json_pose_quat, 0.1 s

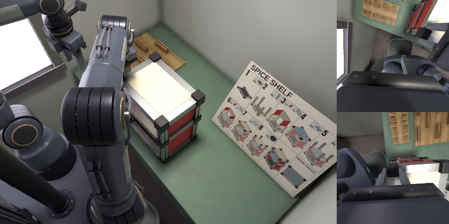R 371 63 1079, 5 17 -98, 97 -24 0, 32. L 301 169 1146, 0 0 -100, 0 -100 0, 48. Base. Camera 13 -394 1746, 43 31 -85, 59 -81 0
{"right": {"position": [0.371, 0.063, 1.079], "rotation": [0.055, -0.784, -0.615, -0.072], "gripper": 0.032}, "left": {"position": [0.301, 0.169, 1.146], "rotation": [0.001, -1.000, 0.002, 0.000], "gripper": 0.048}, "base": [0.000, 0.000, 0.000]}

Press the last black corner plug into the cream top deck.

{"right": {"position": [0.370, 0.063, 1.077], "rotation": [0.054, -0.784, -0.615, -0.070], "gripper": 0.052}, "left": {"position": [0.300, 0.169, 1.145]}}
